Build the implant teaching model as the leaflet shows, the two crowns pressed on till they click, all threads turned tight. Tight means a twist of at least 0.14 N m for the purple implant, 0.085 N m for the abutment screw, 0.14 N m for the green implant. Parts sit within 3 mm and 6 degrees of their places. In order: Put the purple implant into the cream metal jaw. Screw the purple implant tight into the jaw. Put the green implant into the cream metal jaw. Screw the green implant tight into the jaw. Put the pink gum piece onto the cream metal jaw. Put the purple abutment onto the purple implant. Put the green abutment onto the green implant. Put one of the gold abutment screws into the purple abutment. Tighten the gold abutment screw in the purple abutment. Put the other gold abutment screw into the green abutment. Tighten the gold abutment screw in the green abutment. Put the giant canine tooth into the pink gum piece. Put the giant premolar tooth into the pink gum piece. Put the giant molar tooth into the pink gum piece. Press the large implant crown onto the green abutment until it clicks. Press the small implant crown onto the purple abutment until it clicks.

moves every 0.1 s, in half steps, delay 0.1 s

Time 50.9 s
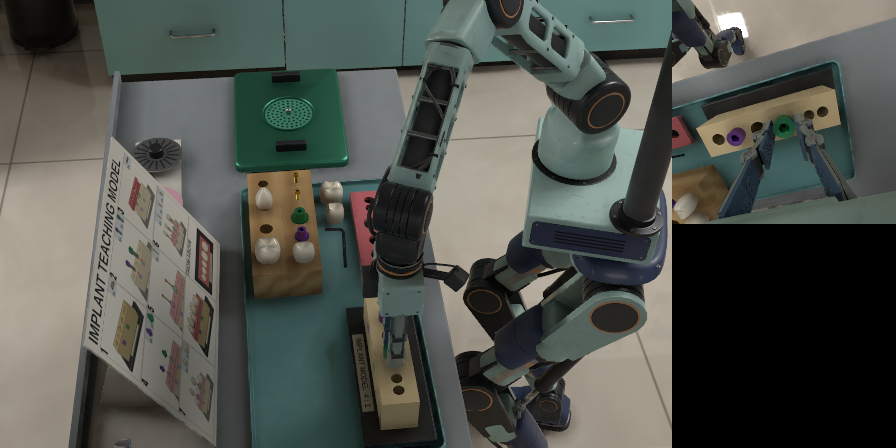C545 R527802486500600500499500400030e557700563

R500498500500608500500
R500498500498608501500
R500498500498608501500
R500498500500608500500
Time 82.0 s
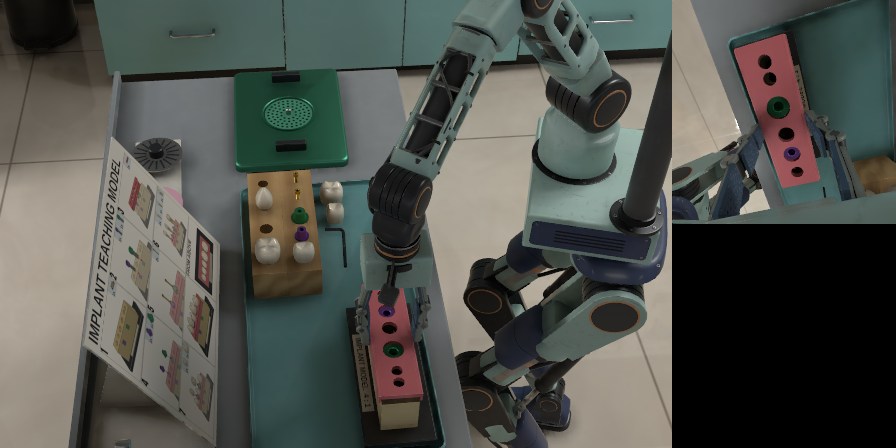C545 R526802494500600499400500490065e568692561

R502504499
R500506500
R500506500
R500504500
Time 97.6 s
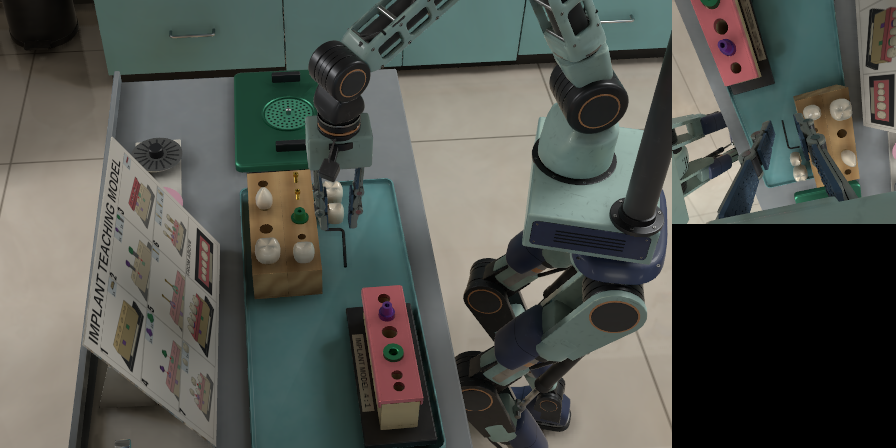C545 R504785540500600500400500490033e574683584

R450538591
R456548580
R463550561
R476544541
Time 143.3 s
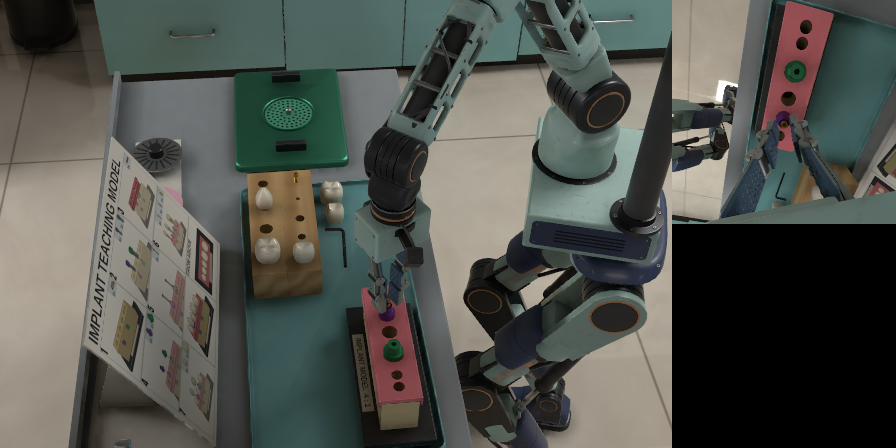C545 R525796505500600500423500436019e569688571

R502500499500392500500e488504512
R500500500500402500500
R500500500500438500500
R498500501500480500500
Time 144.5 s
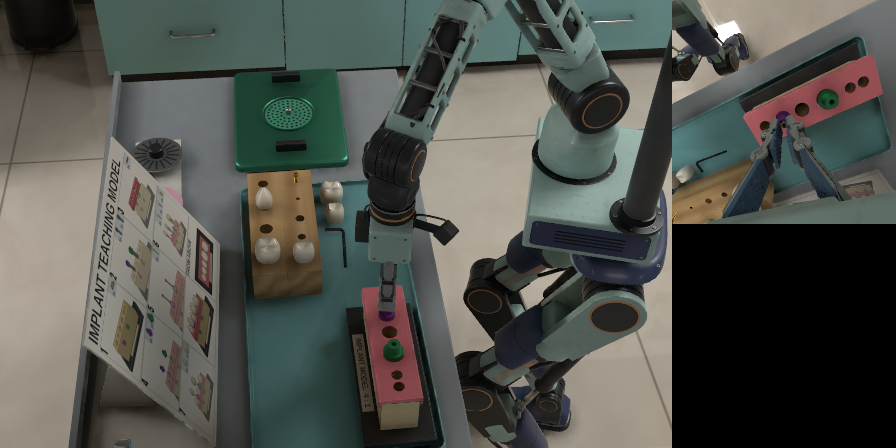C545 R525796505500600500492500400009e565689574

R501500502500508500500
R501500502500546500500
R501500502500586500500
R500500500500604500500
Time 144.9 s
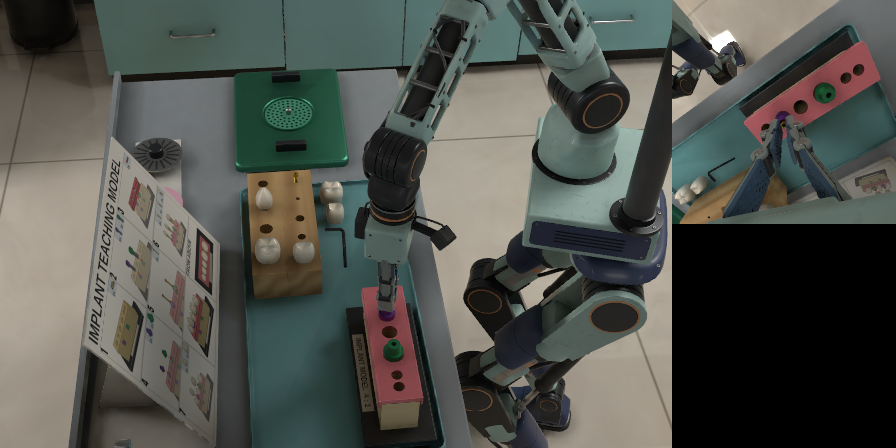C545 R525796505500600500468500405008e566689574

R500500500500606500500
R500500500500608500500
R500500500500608500500
R500498500500608500500
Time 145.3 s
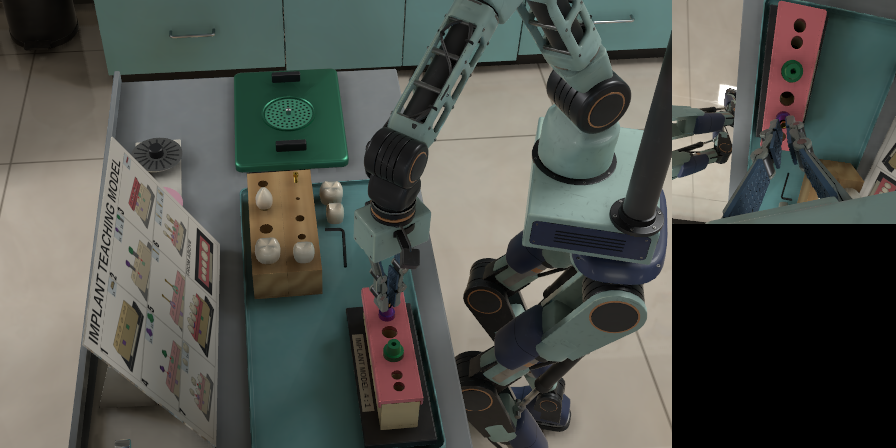C545 R525796505500600500409500459008e570688570

R500498500498608501500
R500498500498608501500
R500498500499608498500
R500498500499606498500
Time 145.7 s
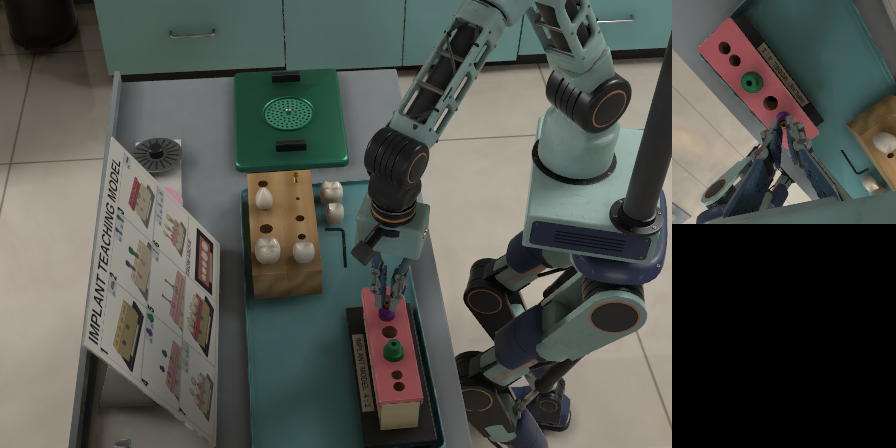C545 R525796505500600500408500539008e574687567

R500498500498608501500
R500498500498608501500
R500498500500606500500
R500498500500606500500
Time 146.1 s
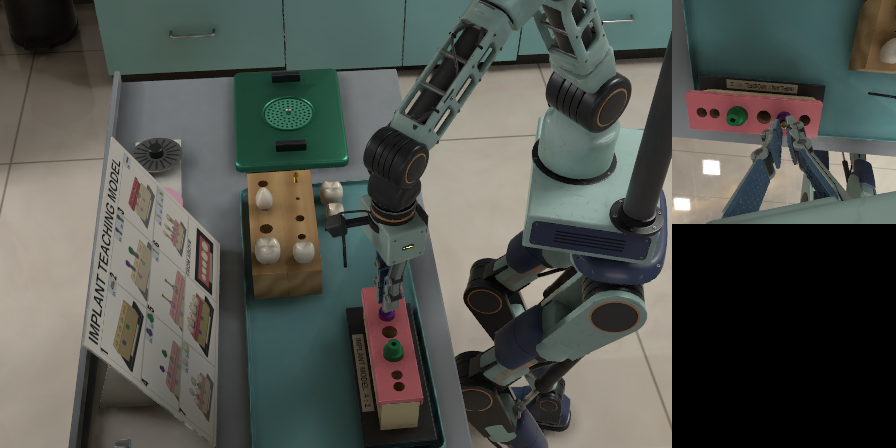C545 R525796505500600500467500594008e577687565

R500498500500602500500
R498498501498586501500
R498498501498566501500
R498498501500548500500
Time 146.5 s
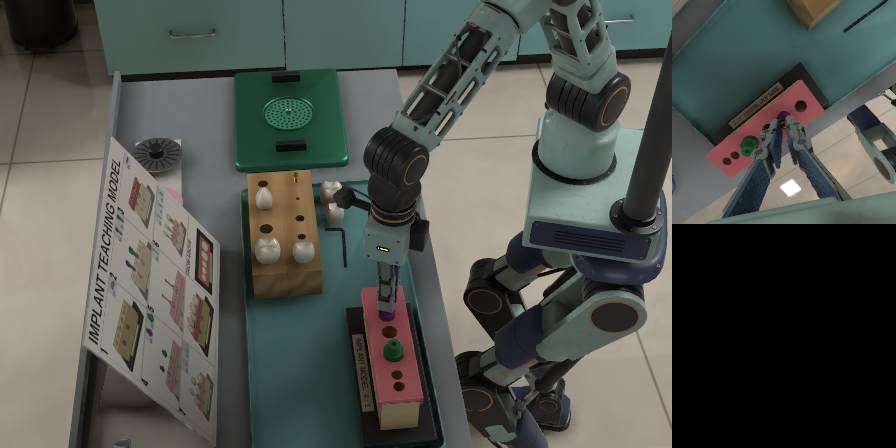C545 R525796505500600500536500593008e579687562

R500498500500536500500
R500498500500528500500
R500498500500524500500
R498498501500520500500
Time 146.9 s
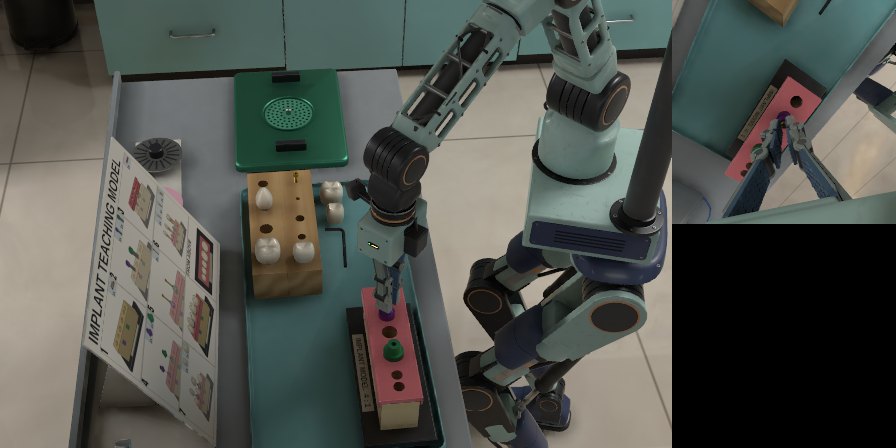C545 R525796505500600500559500580008e580687561

R498498501498518501500
R500498500500516500500
R500498500500510500500
R500498500500506500500
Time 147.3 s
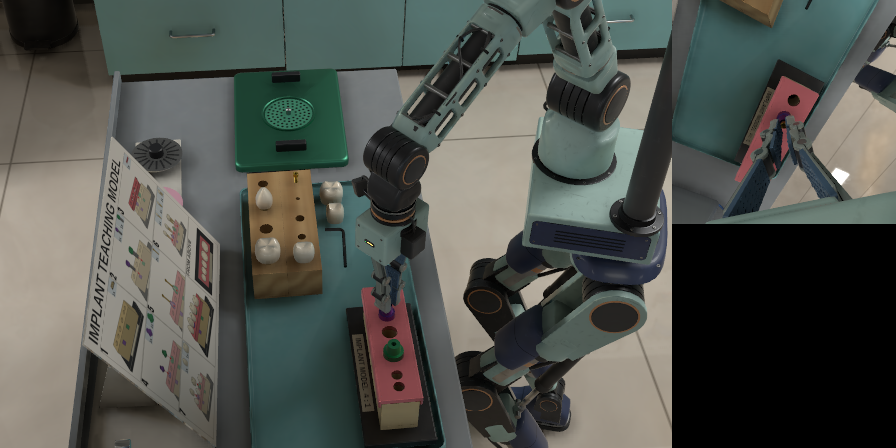C545 R525796505500600500569500572008e581687561

R500498500500508500500
R500498500500508500500
R500498500500506500500
R500498500500506500500
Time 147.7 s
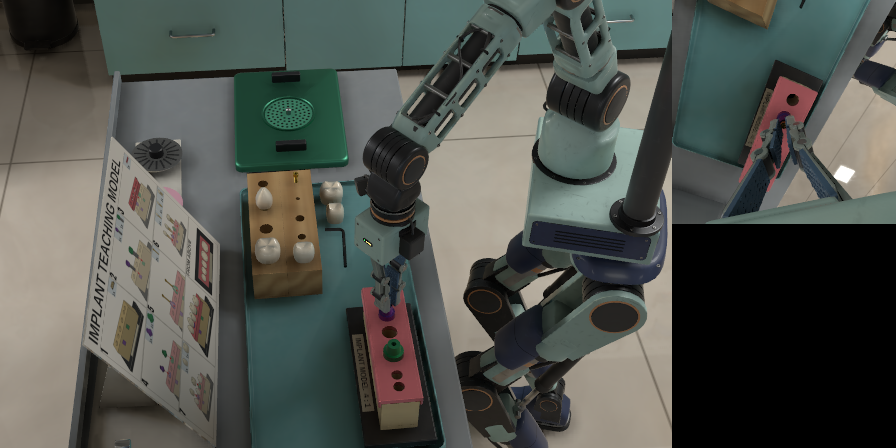C545 R525796505500600500573500569008e581687560

R500498500500508500500
R500498500500508500500
R500498500500506500500
R500498500500506500500
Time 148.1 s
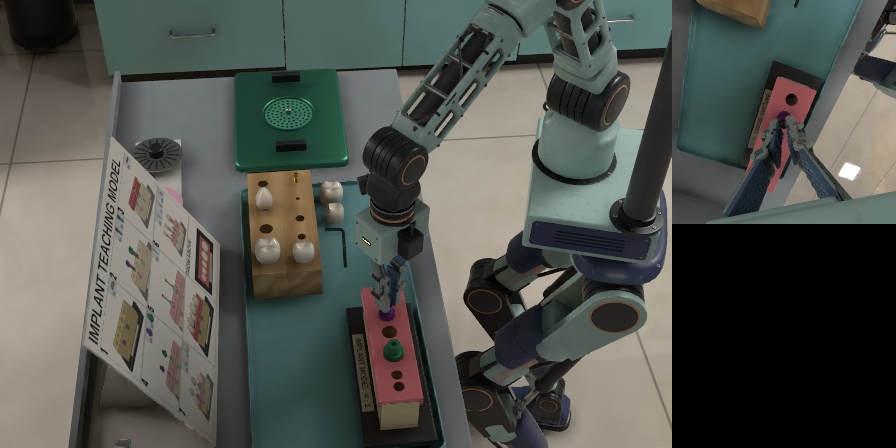C545 R525796505500600500576500565008e581687560

R500498500500508500500
R500498500500514500500
R500498500498518501500
R500498500498520501500
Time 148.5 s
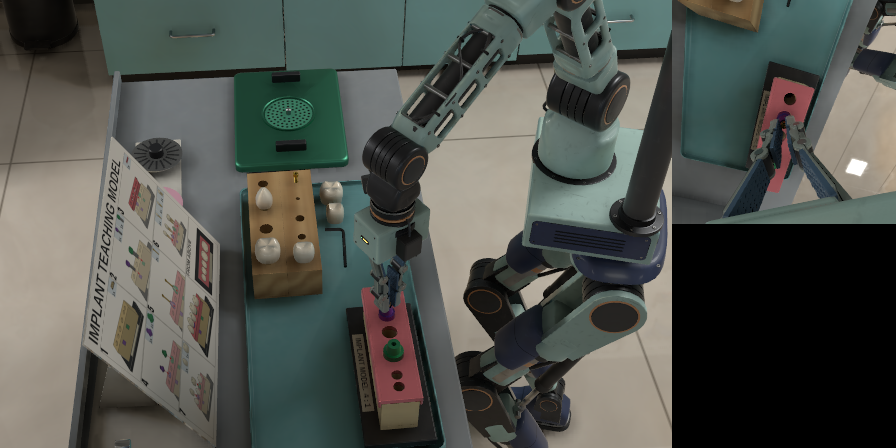C545 R525796505500600500582500558008e581687560

R500498500500520500500
R500498500500520500500
R500498500500520500500
R500498500500520500500
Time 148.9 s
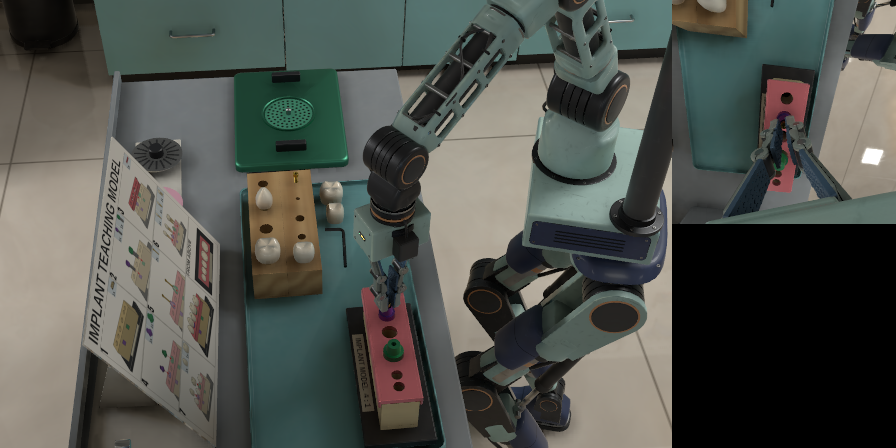C545 R525796505500600500590500544008e582687560

R500498500500520500500
R500498500500522500500
R500498500500522500500
R500498500500520500500
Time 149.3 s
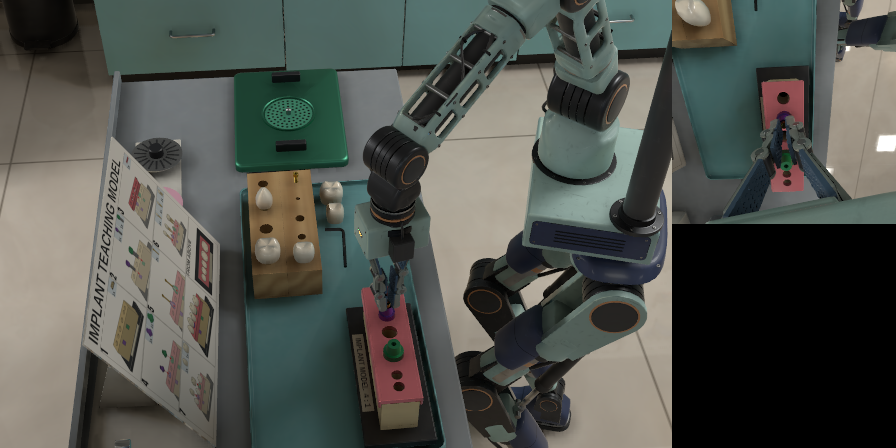C545 R525796505500600500596500529008e582687559

R500498500500520500500
R500498500500516500500
R500498500500510500500
R500498500500508500500
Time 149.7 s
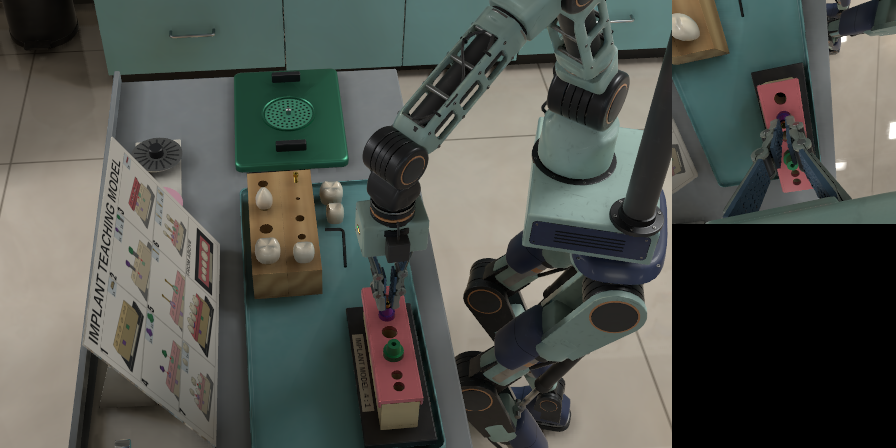C545 R525796505500600500599500517008e583687558

R500498500500508500500
R500498500500506500500
R500500500500498500500
hold
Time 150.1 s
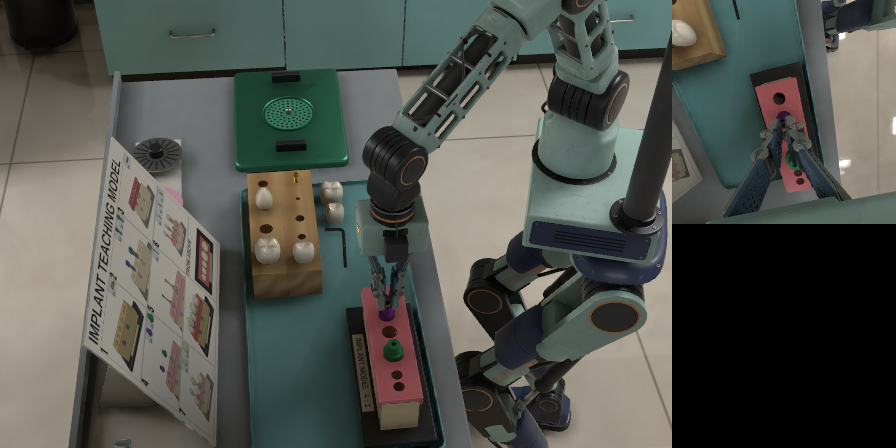C545 R525796505500600500599500513008e583687558

hold
R500500500500500500500
hold
R500500500500502500500
R500500500500510500500
R500500500500518500500
R500500500500522500500
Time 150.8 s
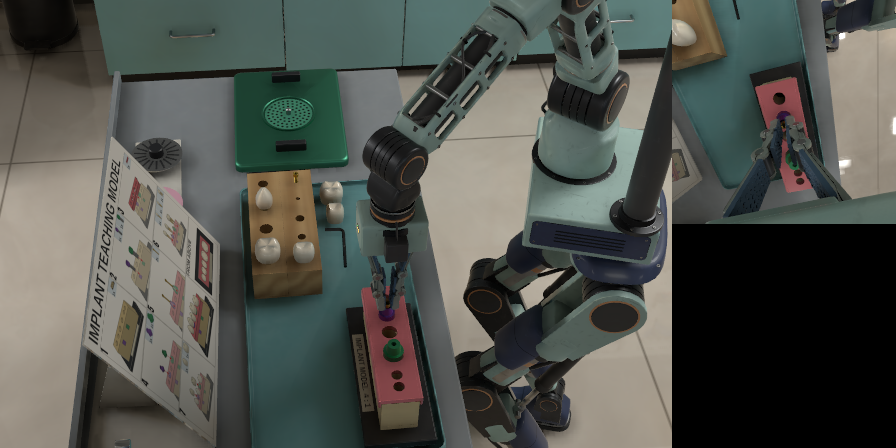C545 R525796505500600500599500511008e583687558

R500500500500522500500
R500500500500518500500
R500500500500512500500
R500500500500508500500
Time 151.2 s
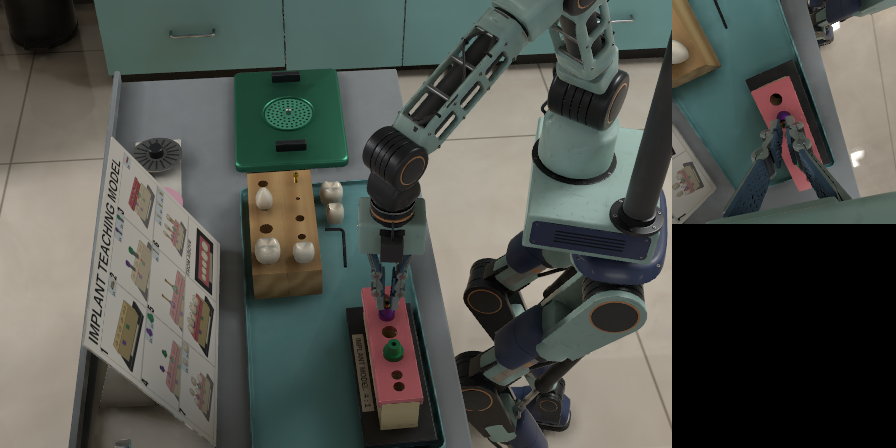C545 R525796505500600500600500496008e584687558

R500500500500508500500
R500500500500508500500
R500500500500508500500
R500500500500506500500
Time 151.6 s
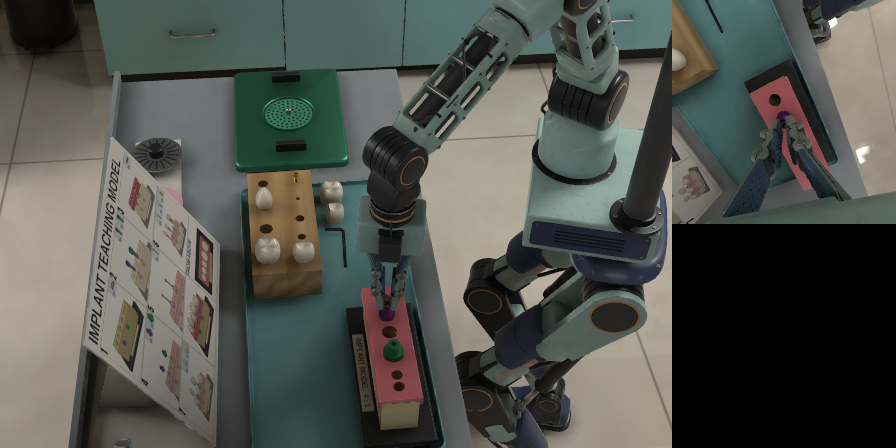C545 R525796505500600500600500491008e584687557

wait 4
R500502500
R500504500
hold
hold
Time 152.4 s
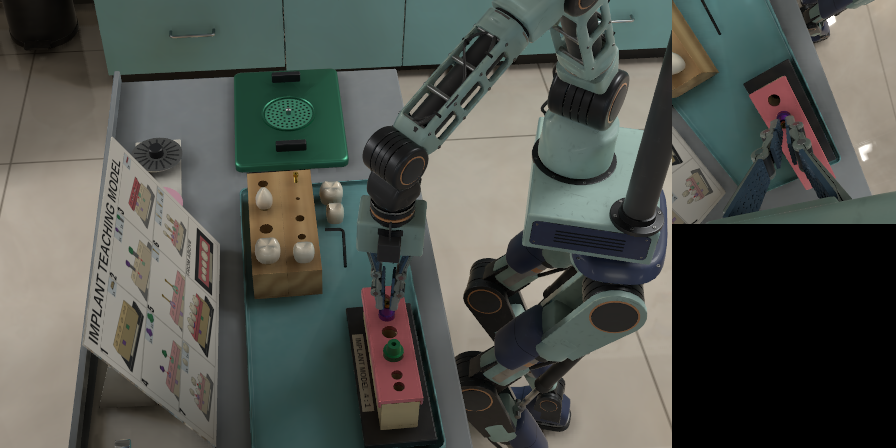C545 R525796505500600500599500488008e584687557

R500504500500510500500
R500504500500520500500
R500504500500524500500
R500504500500524500500
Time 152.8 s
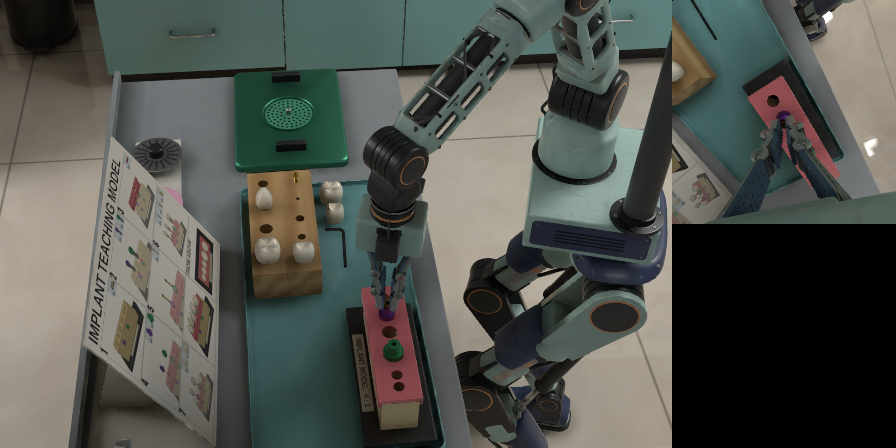C545 R525796505500600500598500480008e584687557

R500504500500518500500
R500504500500512500500
R500504500500510500500
R500504500500510500500
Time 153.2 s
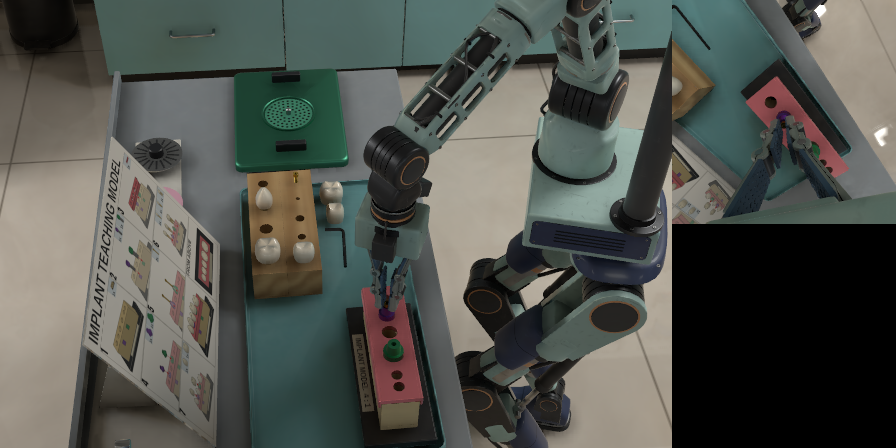C545 R525796505500600500595500469008e585687557

R500504500500508500500
R500504500500508500500
hold
hold
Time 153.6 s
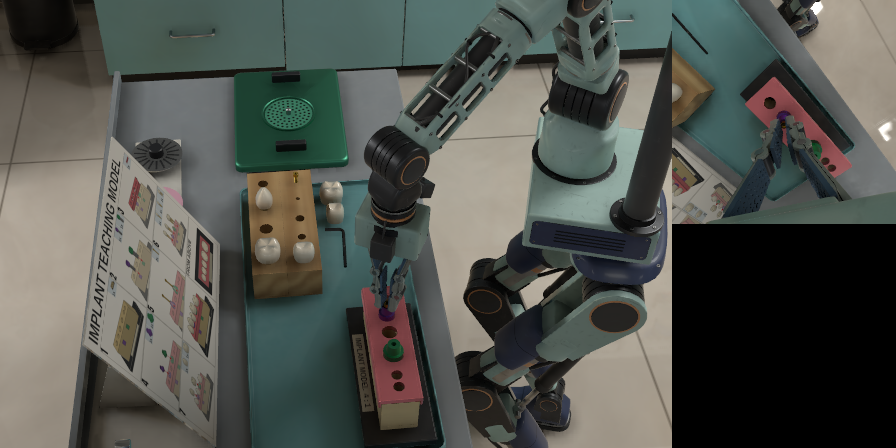C545 R525796505500600500593500464008e585687556

R500500500500500500500
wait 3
R500500500500500500514
hold
hold
